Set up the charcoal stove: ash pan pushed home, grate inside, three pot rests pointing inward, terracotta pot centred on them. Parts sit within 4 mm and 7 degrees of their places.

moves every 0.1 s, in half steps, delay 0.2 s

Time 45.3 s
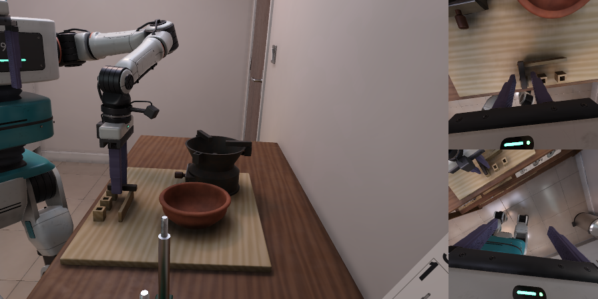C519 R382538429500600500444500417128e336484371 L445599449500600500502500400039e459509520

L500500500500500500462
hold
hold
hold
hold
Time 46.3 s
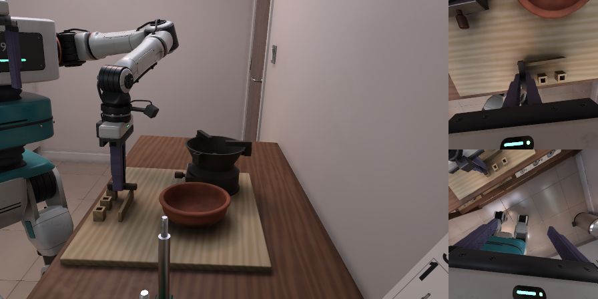C519 R382538429500600500444500417128e336484371 L445597450500600500502500400014e459508520

L529420508500474500500
L560420516500458500500
L582426521500448500500
L594436525502444499500
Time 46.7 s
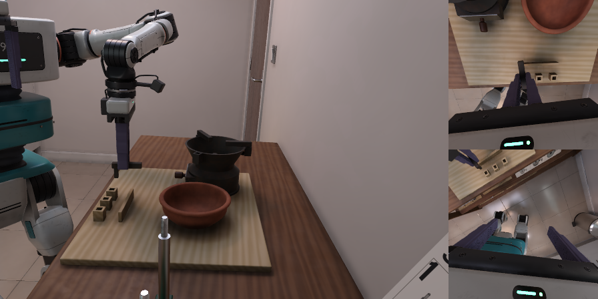C519 R382538429500600500444500417128e336484371 L450582451500600500518500402014e458502524

L600446526502442499500e495480518
L604454526500442500500e495484510
L607464526500444500500
L607476526502444499500
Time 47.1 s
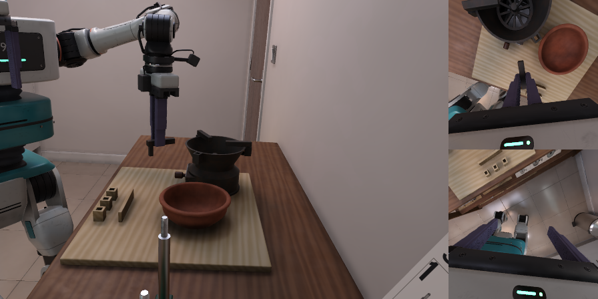C519 R382538429500600500444500417128e336485371 L474567457499600500562500422014e457497530

L591490520501452497500
L562506512501464497500
L535512506501478497500
hold
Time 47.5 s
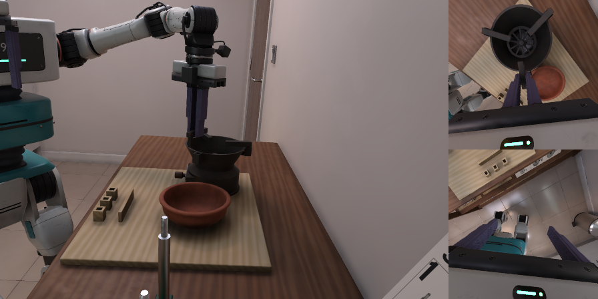C519 R382538429500600500444500417128e336485371 L493565462499600500586501449014e457498527

hold
hold
L500500500
L500502500
